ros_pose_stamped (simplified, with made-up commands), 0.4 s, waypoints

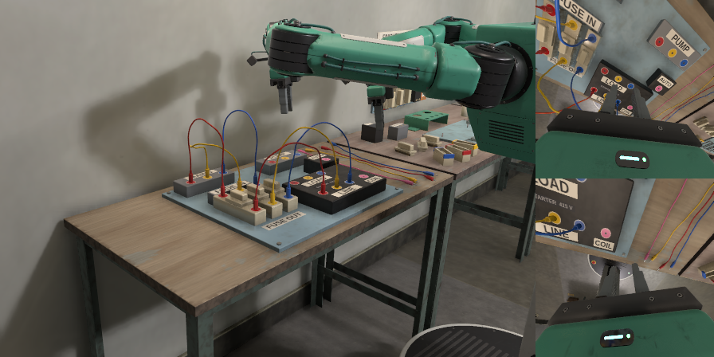R 447 86 193, -14 -8 -99, 54 -84 -1, 27. L 617 309 240, -10 -5 -99, 48 -88 0, 27. Base. Camera -464 1300 558, 71 -61 -34, -64 -76 2
right_pose: {position: {x: 0.4473, y: 0.0858, z: 0.1929}, orientation: {x: 0.956, y: 0.282, z: -0.081, w: 0.020}}
right_gripper: {position: 0.0269}
left_pose: {position: {x: 0.6175, y: 0.3092, z: 0.2405}, orientation: {x: 0.967, y: 0.248, z: -0.053, w: 0.013}}
left_gripper: {position: 0.0269}
base: {forward: 0.0000, left: 0.0000, turn_left: 0.000}

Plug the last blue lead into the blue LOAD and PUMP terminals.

right_pose: {position: {x: 0.4481, y: -0.0215, z: 0.1452}, orientation: {x: 0.952, y: 0.187, z: -0.238, w: 0.044}}
left_pose: {position: {x: 0.6839, y: 0.1847, z: 0.2004}, orientation: {x: 0.990, y: 0.118, z: 0.076, w: -0.006}}
base: {forward: 0.0001, left: -0.0001, turn_left: 0.000}
